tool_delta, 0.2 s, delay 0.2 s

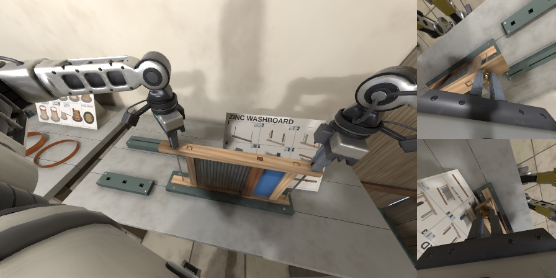R 293 311 221, 0 100 0, -42 0 -91, 15. L -109 310 301, 0 100 0, -55 0 83, 15. Base. Head 24 45. Camera 583, 0 70 71, 100 0 0

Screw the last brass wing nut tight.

R500500500500500514538 L501500500500500514539 B500500500
